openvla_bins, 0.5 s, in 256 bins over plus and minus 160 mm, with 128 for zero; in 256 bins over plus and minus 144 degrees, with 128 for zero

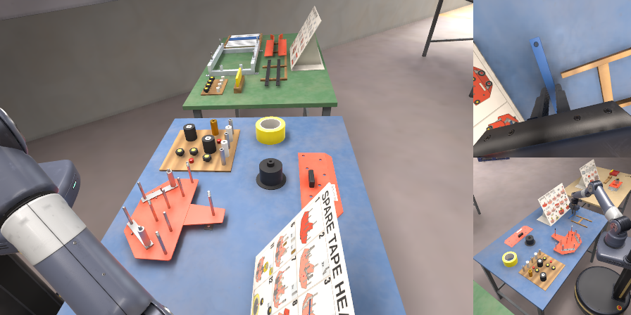R -88 405 481, 9 79 61, -98 -5 21, 15. Base. Camera 625, -9 -79 -61

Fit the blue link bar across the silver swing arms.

101 52 144 128 128 128 0 128 128 128
